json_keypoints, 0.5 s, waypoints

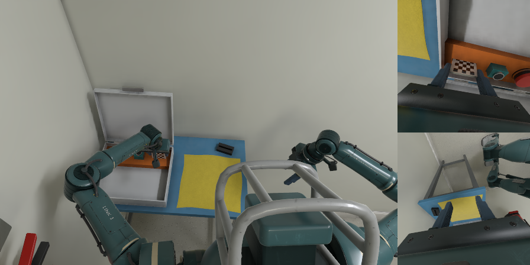R 386 -234 166, 5 34 -94, -99 16 1, 54. L 590 228 65, 29 -6 -95, 18 98 0, 59. Base. Camera -86 160 1034, 62 -9 -78, -11 -99 3
{"right": {"points": [380.2, -274.2, 279.3, 422.3, -239.7, 166.2, 349.3, -228.0, 166.7]}, "left": {"points": [555.0, 235.2, 179.6, 596.9, 267.2, 64.9, 583.1, 189.6, 65.2]}, "base": [0.0, 0.0, 0.000]}

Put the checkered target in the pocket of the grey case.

{"right": {"points": [380.2, -274.3, 279.3, 422.3, -239.8, 166.2, 349.4, -228.0, 166.7]}, "left": {"points": [555.0, 235.4, 167.1, 596.1, 262.5, 52.3, 584.1, 194.7, 52.7]}, "base": [-0.1, -0.1, 0.000]}
